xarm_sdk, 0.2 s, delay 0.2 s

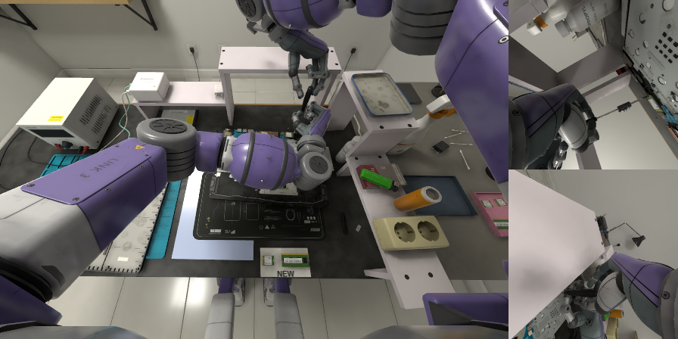R 543 -137 204, -53 -17 -83, 29 -96 1, 21, tips 15 29 124, 24 65 125, 6 65 125, -10 40 66. L 549 -135 138, 89 43 -11, -44 89 -9, 0, tips 17 -40 105, 19 -57 107, 7 -44 63, -10 -42 56. Base. Head 0 63. Camera 164 0 501, 46 0 -89, 0 -100 0
right.set_servo_cartesian([542.7, -137.1, 204.1, 179.3, 34.0, 16.7])
right.set_gripper_position(183)
right.move_thumb(14.7, 29.3, 124.5)
right.move_index(24.0, 65.2, 125.5)
right.move_middle(6.2, 64.7, 125.2)
right.move_ring(-9.8, 40.3, 66.1)
left.set_servo_cartesian([549.2, -134.6, 137.7, -142.1, 82.0, -116.1])
left.set_gripper_position(0)
left.move_thumb(16.7, -40.1, 105.1)
left.move_index(18.6, -56.7, 107.3)
left.move_middle(6.5, -44.1, 62.8)
left.move_ring(-10.3, -42.5, 55.9)
base.move(0.0, 0.0, 0.0)
head.move(-0.1, 62.9)

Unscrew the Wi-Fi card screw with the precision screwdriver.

right.set_servo_cartesian([543.7, -138.0, 204.0, 179.4, 34.1, 16.7])
right.set_gripper_position(142)
right.move_thumb(14.7, 32.8, 124.5)
right.move_index(24.0, 61.7, 125.5)
right.move_middle(6.2, 61.7, 125.2)
right.move_ring(-9.8, 40.1, 65.7)
left.set_servo_cartesian([549.5, -134.6, 137.0, -141.8, 82.0, -115.7])
left.set_gripper_position(1)
left.move_thumb(22.1, -65.3, 84.9)
left.move_index(25.0, -31.9, 86.4)
left.move_middle(6.5, -44.2, 62.7)
left.move_ring(-10.3, -41.7, 56.5)
head.move(-0.1, 62.8)
